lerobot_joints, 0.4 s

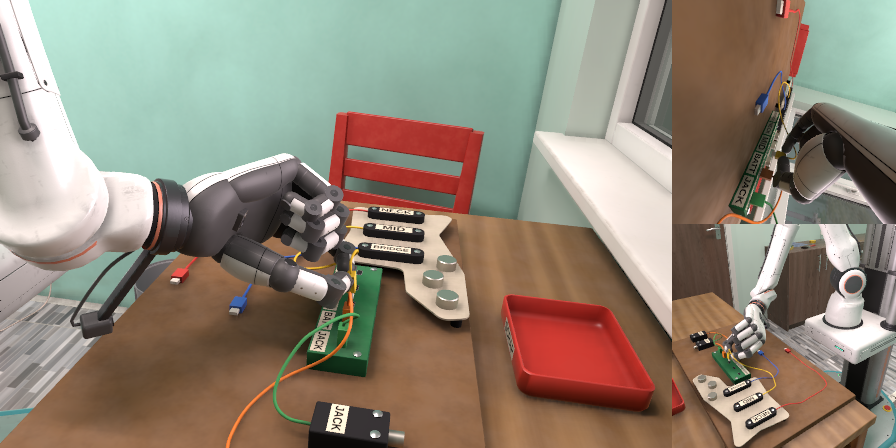R joints 28 18 141 -52 -81 -28, 582 -15 830, 92 3 -39, 0 100 8, 0, tips 24 53 154, 26 83 156, 9 64 89, -14 61 80, -31 59 73. Torso joints 397. Base. Camera 622 -515 1106, -12 91 -40, 99 15 6
{"j1.pos": 28.1, "j2.pos": 18.2, "j3.pos": 140.6, "j4.pos": -52.1, "j5.pos": -80.8, "j6.pos": -27.9, "grip.pos": 0, "thumb_x.pos": 24.0, "thumb_y.pos": 53.0, "thumb_z.pos": 154.4, "index_x.pos": 25.5, "index_y.pos": 82.6, "index_z.pos": 156.4, "middle_x.pos": 8.7, "middle_y.pos": 64.0, "middle_z.pos": 89.3, "ring_x.pos": -14.2, "ring_y.pos": 61.1, "ring_z.pos": 79.8, "little_x.pos": -30.9, "little_y.pos": 59.1, "little_z.pos": 72.5, "t1.pos": 396.6, "forward.pos": 0.0, "left.pos": 0.0, "turn_left.pos": 0.0}

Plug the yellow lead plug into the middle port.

{"j1.pos": 28.4, "j2.pos": 19.0, "j3.pos": 140.3, "j4.pos": -52.2, "j5.pos": -81.0, "j6.pos": -28.1, "grip.pos": 0, "thumb_x.pos": 25.4, "thumb_y.pos": 61.4, "thumb_z.pos": 150.4, "index_x.pos": 26.8, "index_y.pos": 75.1, "index_z.pos": 152.9, "middle_x.pos": 8.8, "middle_y.pos": 64.1, "middle_z.pos": 89.3, "ring_x.pos": -14.4, "ring_y.pos": 61.5, "ring_z.pos": 79.5, "little_x.pos": -30.3, "little_y.pos": 58.9, "little_z.pos": 73.0, "t1.pos": 396.6, "forward.pos": -0.2, "left.pos": 0.0, "turn_left.pos": 0.0}
